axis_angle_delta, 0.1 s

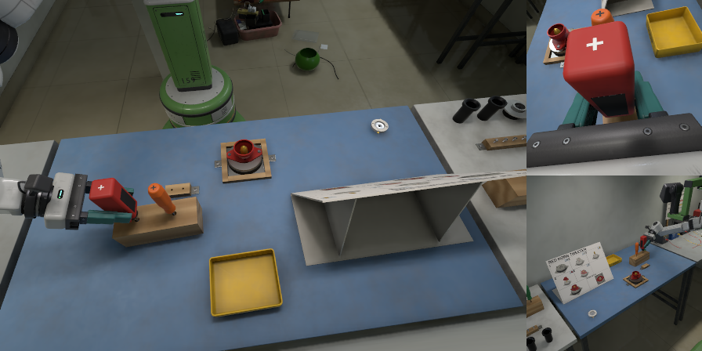R 854 -27 148, -5 85 -53, 100 6 -1, 46. Base. Camera 1116 232 638, -52 6 -85, 12 99 -1

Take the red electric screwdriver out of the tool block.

position: 0.0 0.0 3.4; rotation: -0.39 -0.59 0.71 0.7; gripper: 3.6
base: 0.0 0.0 0.0
